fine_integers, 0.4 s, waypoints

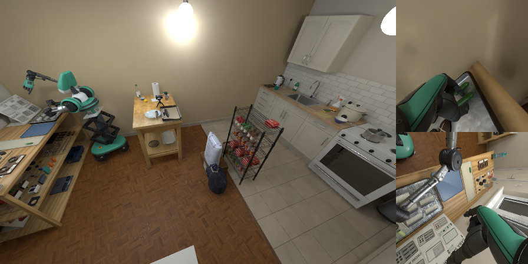R 535 33 1239, 70 -22 -69, -16 88 -44, 72, tips 15 -12 123, 15 105 124, 6 43 74, -10 40 66, -21 40 59. L 531 -204 840, 12 -9 -99, -14 98 -11, 9, tips 15 -31 124, 15 -65 125, 7 -45 62, -10 -42 56, -22 -41 51. Base. Camera -1215 1975 1978, -17 -76 -63, -98 18 5
53524,3251,123941,-4141,23384,-4699,7154,1515,-1210,12304,1498,10549,12370,610,4338,7412,-1008,3988,6629,-2125,3959,5931,53085,-20431,84049,-2221,30194,-1556,920,1499,-3081,12367,1519,-6535,12482,696,-4466,6242,-966,-4183,5625,-2182,-4140,5094,0,0,0

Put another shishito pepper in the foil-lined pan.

53537,3271,123934,-4141,23385,-4702,7154,1515,-1210,12304,1498,10549,12370,609,4338,7412,-1008,3988,6629,-2125,3959,5931,53125,-20270,87085,-2223,30191,-1563,1546,1533,-2474,12474,1519,-6635,12582,694,-4473,6242,-979,-4143,5624,-2132,-4091,5161,0,1,1
